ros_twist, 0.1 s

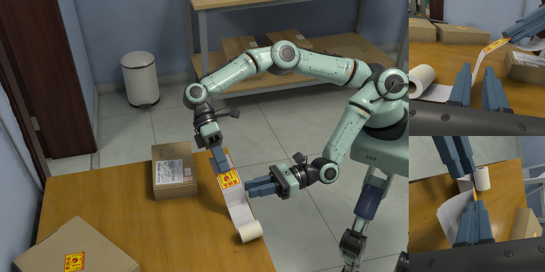R 466 -415 128, 41 67 -62, 51 39 76, 0. L 453 -338 74, 77 -64 -1, -64 -77 -2, 20. Camera 1183 48 875, -65 -47 -60, -55 83 -6

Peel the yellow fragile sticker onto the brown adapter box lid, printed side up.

right_twist: {linear: {x: 0.000, y: 0.000, z: 0.000}, angular: {x: 0.00, y: 0.00, z: 0.00}}
right_gripper: {position: 0.000}
left_twist: {linear: {x: -0.038, y: -0.058, z: 0.047}, angular: {x: -1.10, y: 1.11, z: 0.13}}
left_gripper: {position: 0.020}
